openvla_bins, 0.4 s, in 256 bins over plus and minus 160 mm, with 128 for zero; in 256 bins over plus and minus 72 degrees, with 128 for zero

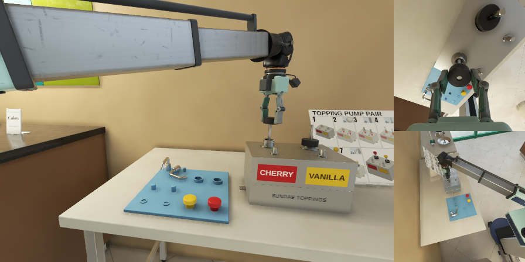R 249 -42 613, -1 98 19, 40 18 -90, 48. Base. Camera 1100, 1 -98 -19

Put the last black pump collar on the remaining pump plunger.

127 135 130 128 128 128 114 128 128 128
